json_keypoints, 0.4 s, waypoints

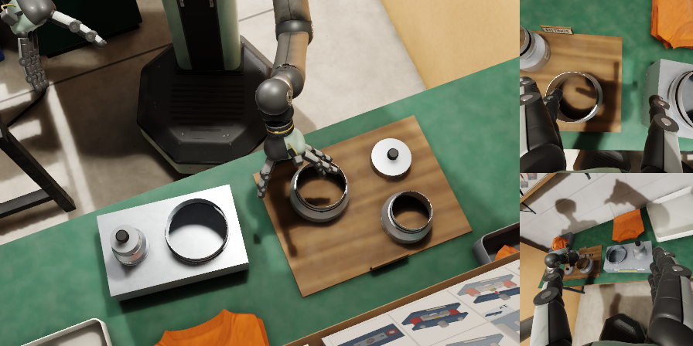R 482 -159 498, 66 57 -50, 44 -82 -37, 126, tips 0 -75 145, 23 74 147, 0 74 147, -23 74 147. L 607 285 178, 52 20 -83, 36 -93 1, 126, tips 0 76 145, 23 -100 131, 0 -74 147, -23 -102 130. Base. Camera 1100 238 1642, -33 -2 -94, -3 100 -1
{"right": {"points": [402.9, -227.3, 557.8, 449.7, -99.1, 524.8, 513.5, -219.2, 471.5], "thumb": [0.0, -75.3, 145.1], "index": [23.0, 73.6, 146.7], "middle": [0.0, 73.6, 146.7], "ring": [-23.0, 73.6, 146.7]}, "left": {"points": [544.4, 261.5, 277.7, 633.4, 216.9, 178.6, 580.6, 353.1, 177.5], "thumb": [0.0, 75.9, 145.0], "index": [23.0, -100.3, 131.3], "middle": [0.0, -74.1, 146.8], "ring": [-23.0, -101.7, 130.1]}, "base": [0.0, 0.0, 0.000]}

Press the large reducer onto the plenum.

{"right": {"points": [402.9, -226.9, 557.7, 449.8, -98.7, 524.6, 513.5, -218.9, 471.4]}, "left": {"points": [519.3, 326.9, 241.1, 613.9, 295.3, 142.1, 543.4, 423.2, 141.7], "thumb": [0.0, 75.7, 145.1], "index": [23.0, -103.2, 128.4], "middle": [0.0, -74.0, 146.9], "ring": [-23.0, -103.1, 128.9]}, "base": [-0.1, 0.0, 0.000]}
